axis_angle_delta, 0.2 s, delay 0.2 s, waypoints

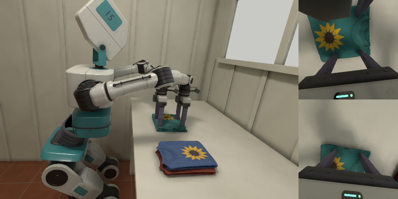R 553 -33 28, 0 0 -100, -7 -100 0, 90. L 416 -24 26, 0 0 -100, -7 -100 1, 90. Base. Camera 149 -900 434, 21 93 -29, 98 -19 9

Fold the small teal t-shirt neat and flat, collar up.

right position: 0.0 0.0 -0.2; rotation: 0.18 0.90 0.39 1.0
left position: 0.0 0.0 -0.2; rotation: 0.98 -0.19 -0.09 0.5
base: 0.0 0.0 0.0
